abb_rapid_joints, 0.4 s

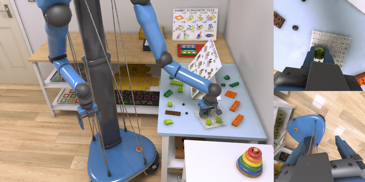R joints -2 -42 128 0 -86 2, 180 -212 863, 0 0 -100, 0 -100 0, 94. L joints 21 18 61 -10 -90 140, 447 399 792, -24 9 -97, 35 94 0, 30. Torso joints 775. Base. Camera 1100 -466 1756, -68 42 -60, 55 83 -5
T_ROB_R: MoveAbsJ [-2.0,-41.9,128.1,0.0,-86.2,2.0], vmax, fine, tool0;
T_ROB_R: g_MoveTo 94.0;
T_ROB_L: MoveAbsJ [21.2,17.9,61.2,-9.8,-90.2,139.6], vmax, fine, tool0;
T_ROB_L: g_MoveTo 30.1;
Set_torso [775.0];
Set_base [0.0,0.0,0.0];

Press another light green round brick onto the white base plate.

T_ROB_R: MoveAbsJ [-3.0,-41.4,128.0,-0.1,-86.7,3.0], vmax, fine, tool0;
T_ROB_L: MoveAbsJ [21.2,20.1,54.2,-9.9,-86.1,140.2], vmax, fine, tool0;
T_ROB_L: g_MoveTo 0.2;
Set_base [-0.1,-0.1,0.0];
